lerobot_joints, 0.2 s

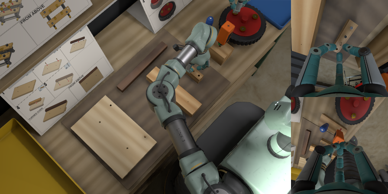R joints 129 62 -111 100 -114 125 -9, 438 -389 308, 0 1 -100, -100 -4 0, 0, tips 0 -7 146, 8 4 148, -5 5 147. L joints 83 -17 -88 69 -134 112 18, 435 -194 99, 0 1 -100, 86 -51 -1, 20, tips 0 18 147, 16 -9 146, -15 -9 147. Torso joints 368. Base. Camera 139 399 1345, 26 -26 -93, -72 -70 0
{"right_j1.pos": 129.2, "right_j2.pos": 61.9, "right_j3.pos": -111.4, "right_j4.pos": 100.5, "right_j5.pos": -113.8, "right_j6.pos": 124.7, "right_j7.pos": -9.3, "right_grip.pos": 0, "right_thumb_x.pos": 0.0, "right_thumb_y.pos": -6.9, "right_thumb_z.pos": 145.9, "right_index_x.pos": 7.6, "right_index_y.pos": 3.5, "right_index_z.pos": 147.6, "right_middle_x.pos": -5.2, "right_middle_y.pos": 5.0, "right_middle_z.pos": 147.1, "left_j1.pos": 83.5, "left_j2.pos": -16.7, "left_j3.pos": -87.8, "left_j4.pos": 68.7, "left_j5.pos": -133.8, "left_j6.pos": 111.9, "left_j7.pos": 18.0, "left_grip.pos": 14, "left_thumb_x.pos": 0.0, "left_thumb_y.pos": 17.7, "left_thumb_z.pos": 146.8, "left_index_x.pos": 15.7, "left_index_y.pos": -9.2, "left_index_z.pos": 146.4, "left_middle_x.pos": -15.4, "left_middle_y.pos": -9.0, "left_middle_z.pos": 146.6, "t1.pos": 367.9, "forward.pos": 0.0, "left.pos": 0.0, "turn_left.pos": 0.0}

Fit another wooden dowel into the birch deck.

{"right_j1.pos": 129.5, "right_j2.pos": 61.9, "right_j3.pos": -111.7, "right_j4.pos": 100.2, "right_j5.pos": -114.2, "right_j6.pos": 124.9, "right_j7.pos": -9.6, "right_grip.pos": 0, "right_thumb_x.pos": 0.0, "right_thumb_y.pos": -4.5, "right_thumb_z.pos": 144.4, "right_index_x.pos": 1.0, "right_index_y.pos": 1.6, "right_index_z.pos": 144.3, "right_middle_x.pos": -0.5, "right_middle_y.pos": 0.5, "right_middle_z.pos": 144.1, "left_j1.pos": 81.9, "left_j2.pos": -17.7, "left_j3.pos": -88.5, "left_j4.pos": 67.2, "left_j5.pos": -134.6, "left_j6.pos": 110.3, "left_j7.pos": 18.7, "left_grip.pos": 14, "left_thumb_x.pos": 0.0, "left_thumb_y.pos": 17.9, "left_thumb_z.pos": 146.1, "left_index_x.pos": 15.9, "left_index_y.pos": -9.4, "left_index_z.pos": 146.5, "left_middle_x.pos": -15.3, "left_middle_y.pos": -9.4, "left_middle_z.pos": 146.4, "t1.pos": 367.9, "forward.pos": 0.0, "left.pos": -0.1, "turn_left.pos": 0.0}
